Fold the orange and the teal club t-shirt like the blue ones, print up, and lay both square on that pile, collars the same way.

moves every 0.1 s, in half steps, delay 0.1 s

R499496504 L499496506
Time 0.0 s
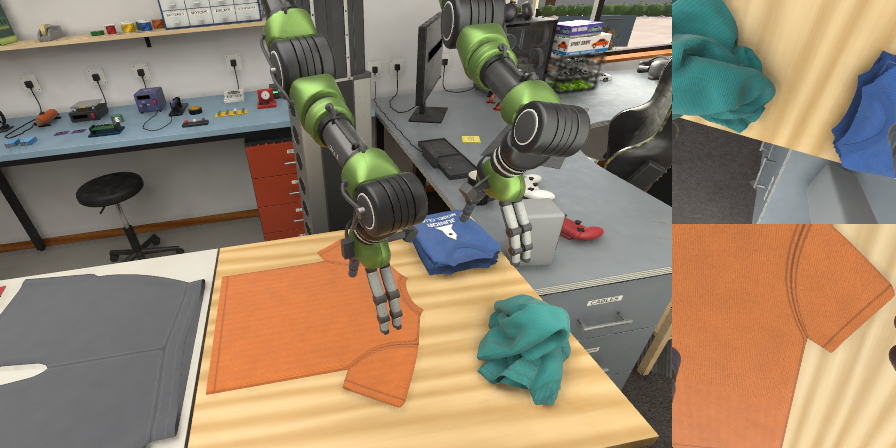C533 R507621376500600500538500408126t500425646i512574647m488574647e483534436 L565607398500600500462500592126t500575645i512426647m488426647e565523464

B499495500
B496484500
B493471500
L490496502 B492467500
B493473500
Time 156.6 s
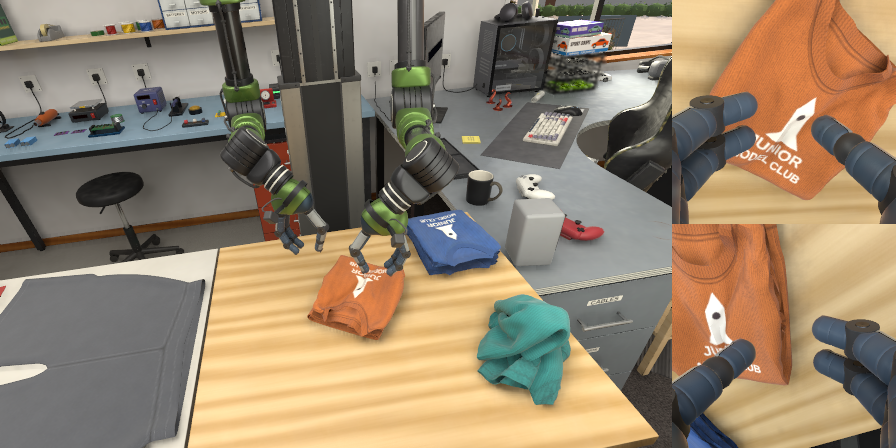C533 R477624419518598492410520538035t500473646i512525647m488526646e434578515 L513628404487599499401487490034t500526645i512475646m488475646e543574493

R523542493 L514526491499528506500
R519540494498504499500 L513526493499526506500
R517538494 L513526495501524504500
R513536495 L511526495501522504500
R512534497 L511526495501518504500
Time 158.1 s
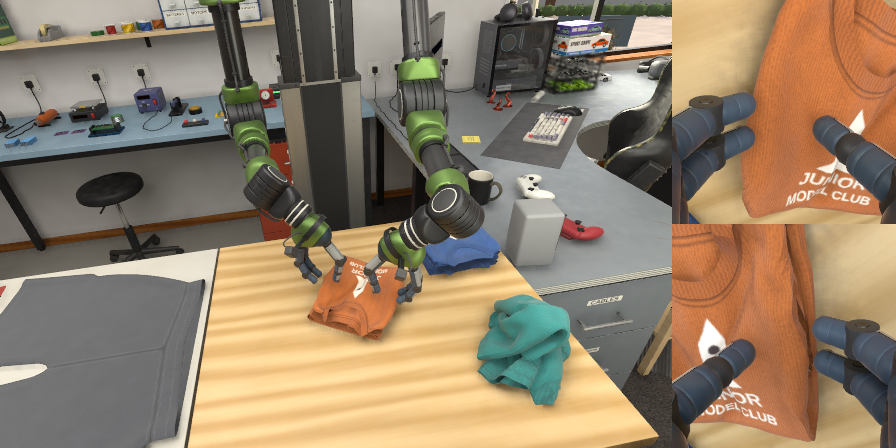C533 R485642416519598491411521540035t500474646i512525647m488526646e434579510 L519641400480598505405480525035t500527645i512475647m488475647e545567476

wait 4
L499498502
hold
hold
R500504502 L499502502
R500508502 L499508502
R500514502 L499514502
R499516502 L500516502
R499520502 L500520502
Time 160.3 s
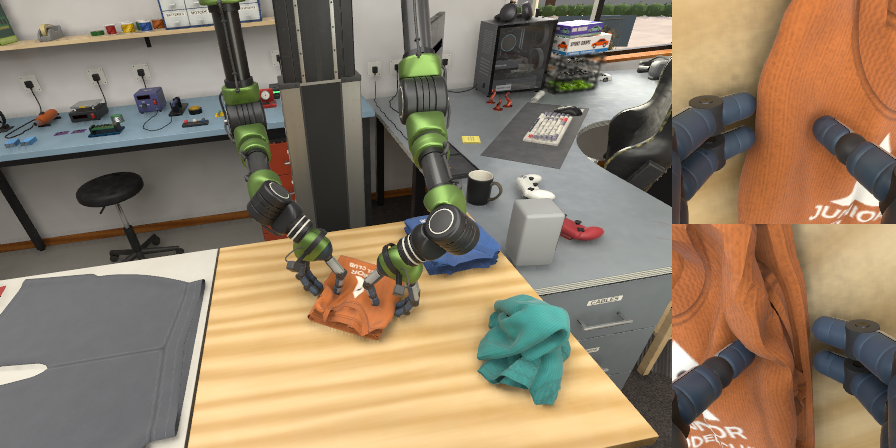C533 R484651416519598491411521540035t500473646i512525647m488526646e435579509 L518651401480598506405479525035t500527645i512475647m488475647e545564472

hold
hold
hold
hold
R499500502t500500499
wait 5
Rt500500501
hold
Rt500501501
hold
R500500500500500498500t500506500i500495500m500495500 L499500502500500502500t500495500i500505500m500505500
R504502499499500496500 L495500505501500504500
R506502499497500495500t500506500i500495500 L493500506502500508500i500505500m500505500
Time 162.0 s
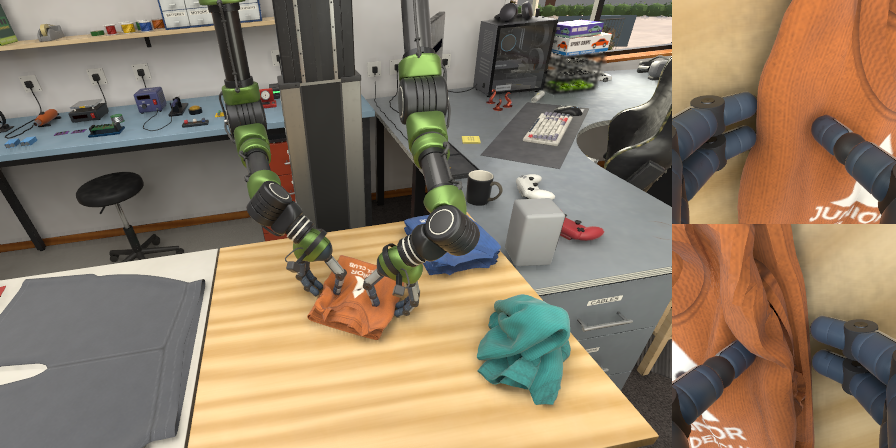C533 R484651416519598491411521540032t500475646i512523647m488524646e435579509 L518651401480598506405479525031t500525645i512477647m488477647e545564472

R508502498496500493500t500506500i500495500m500495500 L491500506502500508500t500495500i500505500m500505500
R508502498496500493500t500506500i500495500m500495500 L491500506502500510500t500495500i500505500m500505500
R508502498496500491500t500506499i500495500 L489500507502500510500t500495500i500505500m500505500
R508502498496500493500t500506499i500495500m500495500 L491500506502500510500t500495500i500505500m500505500
R508502498496500491500t500506500i500495500m500495500 L491500506502500508500t500495500i500505500m500505500
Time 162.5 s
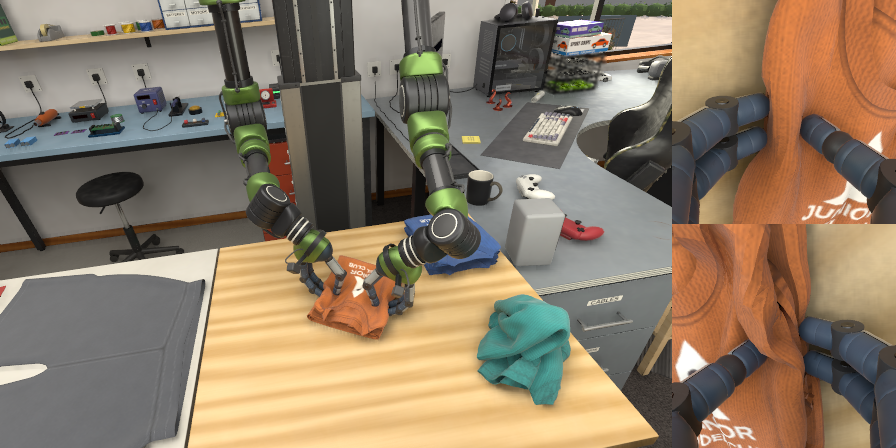C533 R486652415524596489412527540018t500482646i512517647m488518647e435579509 L516652402474596507407473524017t500518645i512484647m488483647e546563471

R508502498t500505500i500494500m500495500 L493500506501500506500t500495500i500506500m500505500
Rt500505500i500494500m500494500 Lt500495500i500506500m500506500
Rt500506500i500494500m500494500 Lt500494500i500506500m500506500
Ri500493499m500494499 Lt500494499i500507499m500507499
Rt500501499i500493499m500493499 L499500502t500499499i500508499m500508499
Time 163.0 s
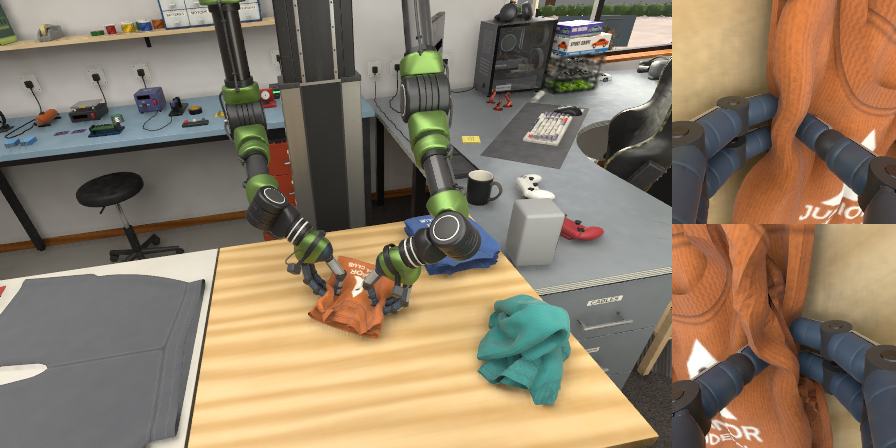C533 R487651415528595487413531539009t500487646i512512648m488513648e435579509 L515652402471595508408470524009t500514647i512489648m488487648e546563470

Ri500492499m500493499 Li500509499m500508499
Ri500493499m500493499 Lm500503499
Ri500493499m500493499 Lt500496498i500504498m500504498
Rt500502499i500493499m500493499 Lt500489496i500507496m500508496
Rm500492499 Lt500484494i500511494m500512495
Ri500496499m500494499 Lt500481492i500514493m500515494
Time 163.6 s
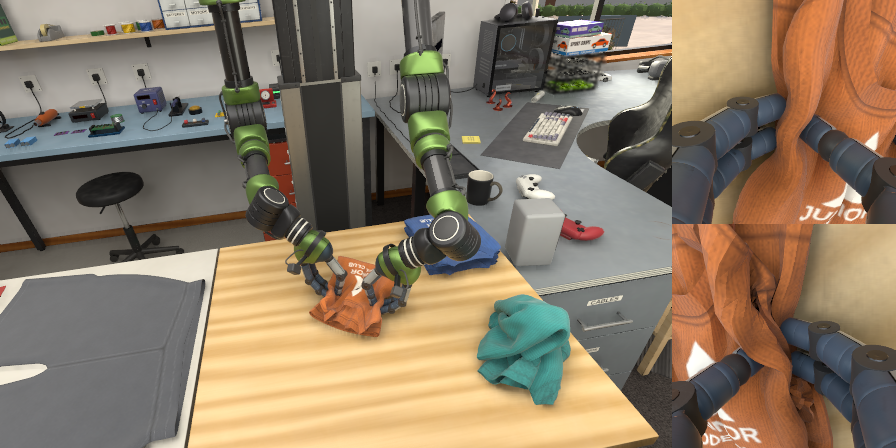C533 R487652415528595487413531539006t500484646i512506648m488508648e435579509 L515652402471595508408470524007t500516646i512493648m488491647e546562470

Rt500509497i500493497m500493497 Lm500514494
Rt500515494i500489494m500489494
Rt500519492i500486493m500486493
Rm500487493
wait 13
R500498502 L500496502
R500494502 L500490502
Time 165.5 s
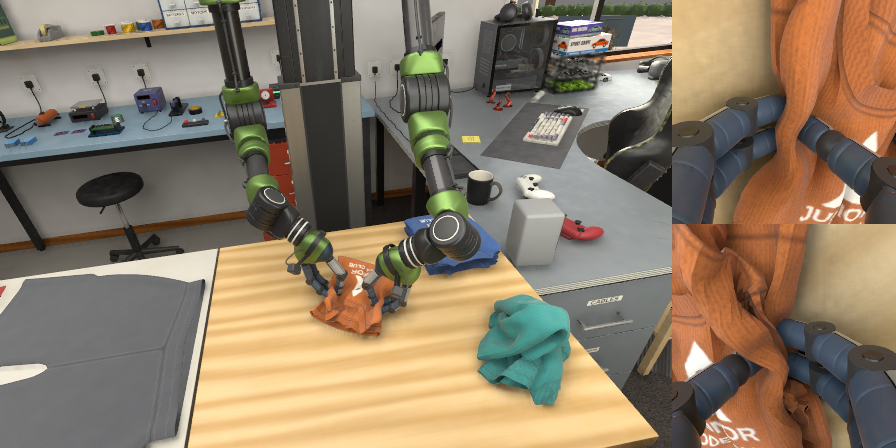C533 R487652415528595487413531539003t500484646i512504647m488505647e435579509 L515652402471595508408470524005t500515646i512493647m488492647e546563470

R500488502500500502500 L500484502
R500482502 L500478502498500499500
R500476502500500502500 L500476502
R500472502501500504500 L500474502499500496500
R499474502 L500474502
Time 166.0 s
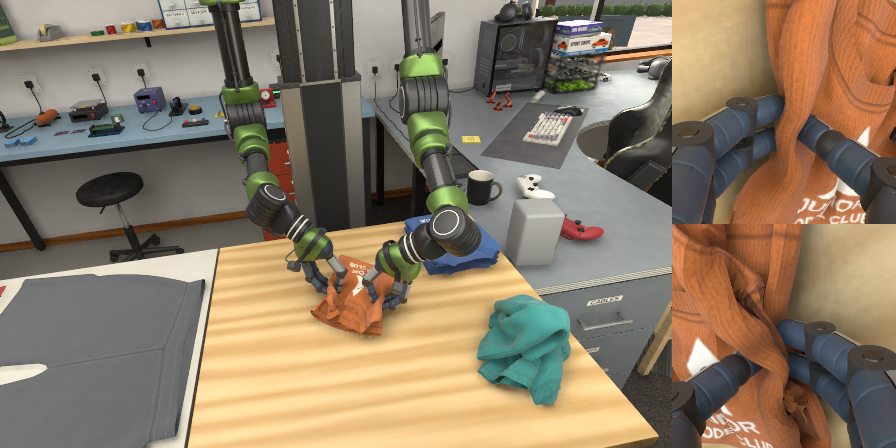C533 R487649415527595488413530539003t500484646i512504647m488505647e435579510 L515649402471596507408470524005t500514646i512493647m488492647e546564473

R500474500 L500474502499500496500
R498480500500500502500 L500478502
R500482502 L500482502
R500488502
hold
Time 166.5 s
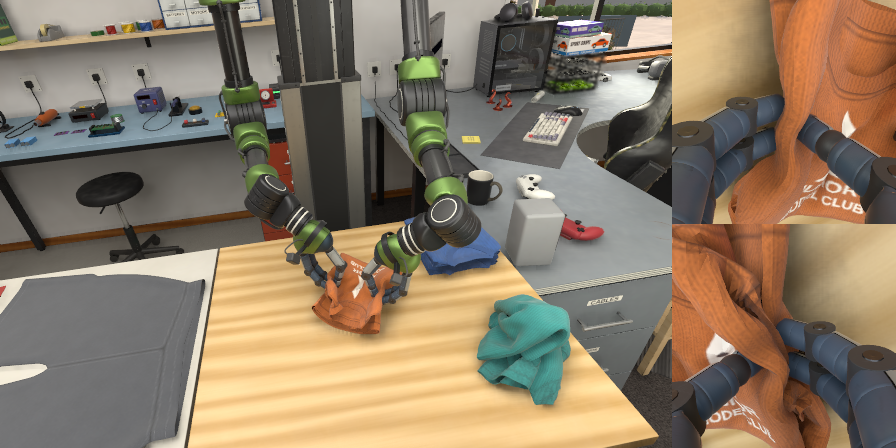C533 R487645415525596488412528540003t500484646i512504647m488505647e434579510 L515644402473596507407472524005t500514646i512493647m488492647e545566476

hold
hold
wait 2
R499494502 L500494502
R499484502e501484498 L500482502e500482498
R499466502e501466498 L500464502e500464498
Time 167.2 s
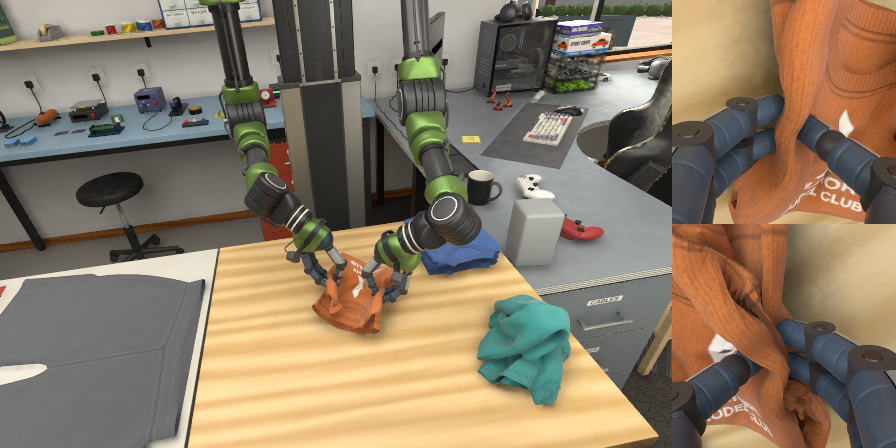C533 R487644415525596488412528540003t500484646i512504647m488505647e434579510 L515644402473596507407472524005t500514646i512493647m488492647e545566476

R500448502e501450498 L500446502e500450498
R500434502e500446498 L500434502e500446502
R501434504e500446498 L499436502e500446500
R501438504e501446498 L499438502e500446500
R500444502e501446496 L499444502e500444498
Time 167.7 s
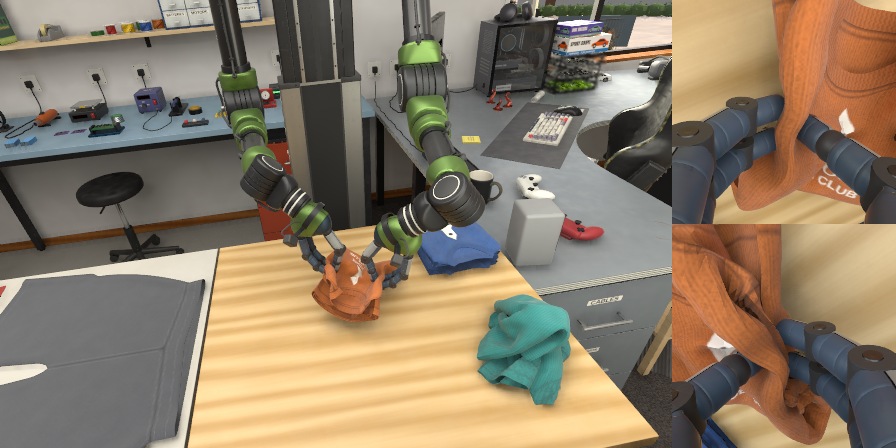C533 R487633415525596488412528540003t500485646i512504647m488505647e434570511 L515632402473596507407472524005t500514646i512493647m488492647e545558476

R500446502e501446496 L500446502e500444498
R500448502e501446496 L500448502e501444496
R500456502e501446496 L500456502e501442494
R499470502e503458493 L500470502e500452492
hold
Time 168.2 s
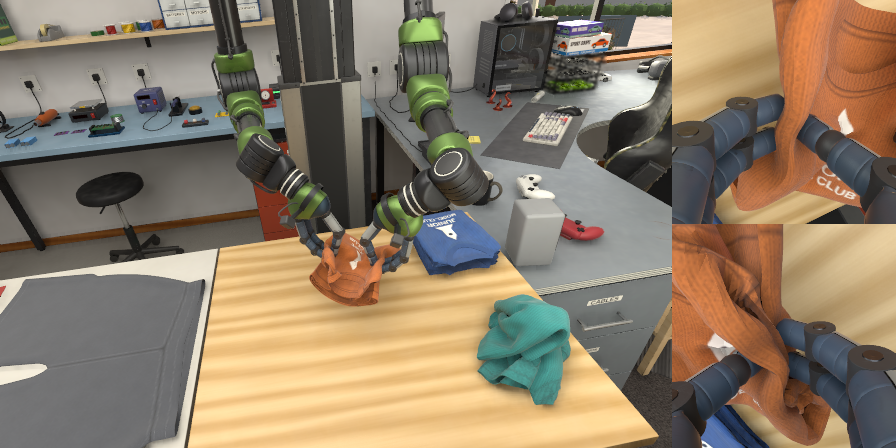C533 R487622415525596488412528540003t500485646i512504647m488505647e434559511 L515622402473596507407472524005t500514646i512493647m488492647e545547476

hold
R500498502500500500500
hold
hold
hold
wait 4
